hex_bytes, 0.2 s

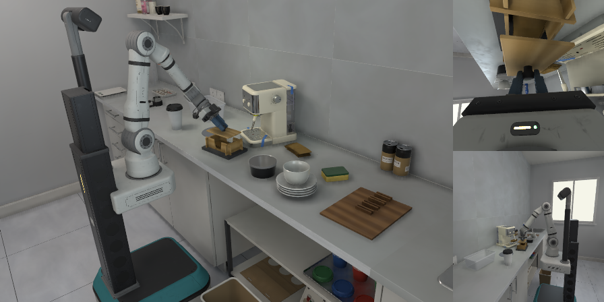R -54 632 1672, 64 68 -37, 51 -1 86, 23. Base. Camera 758, -3 41 91, 100 6 0

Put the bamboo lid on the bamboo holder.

83A7FD806800800800FFF800800800
